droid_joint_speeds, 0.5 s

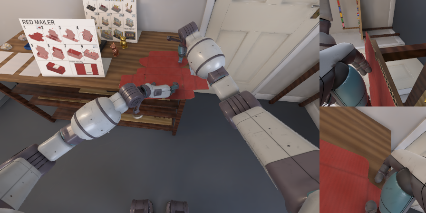R joints 82 12 -37 63 15 -76 40, 977 -127 787, -5 1 -100, 97 -24 -5, 30, tips 24 23 134, 24 92 135, 9 54 93. L joints 54 36 -48 114 34 -33 -57, 712 -8 792, 85 -13 -51, 10 99 -8, 96, tips 12 2 152, 23 -114 154, 6 -116 154. Torso joints 407. Base. Camera 214 3 1345, 54 2 -84, 3 -100 0

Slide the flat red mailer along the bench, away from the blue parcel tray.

[-0.01, -0.01, 0.00, -0.03, -0.01, 0.03, 0.00, 0.75, 0.000, 0.000, 0.000, 0.000, 0.000, 0.000, 0.000, 0.000, 0.000, 0.00, 0.00, 0.00, 0.00, 0.00, 0.00, 0.00, 0.20, 0.000, 0.000, 0.000, 0.000, 0.000, 0.000, 0.000, 0.000, 0.000, 0.000, 0.000, 0.000, 0.000]
